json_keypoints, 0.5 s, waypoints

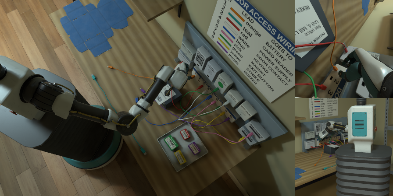R 514 -598 106, 46 -51 -73, 53 81 -24, 11, tips 15 29 124, 15 65 125, 6 43 74, -10 40 66, -21 39 59. Base. Camera -62 -709 1216, 30 21 -93, 47 -88 -5
{"arm": {"points": [459.0, -536.6, 192.9, 505.6, -610.5, 109.3, 521.9, -585.7, 101.9], "thumb": [14.8, 28.6, 124.3], "index": [15.1, 65.1, 125.4], "middle": [6.3, 43.3, 74.0], "ring": [-10.0, 40.4, 65.6], "little": [-21.1, 39.3, 59.5]}, "base": [0.0, 0.0, 0.000]}

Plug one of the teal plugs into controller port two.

{"arm": {"points": [439.4, -462.2, 222.7, 459.1, -547.6, 139.2, 488.9, -534.1, 138.8], "thumb": [14.8, 26.8, 124.3], "index": [15.0, 67.0, 125.5], "middle": [6.2, 43.4, 74.1], "ring": [-10.1, 40.4, 65.7], "little": [-20.7, 39.3, 59.6]}, "base": [-0.1, 0.1, 0.000]}
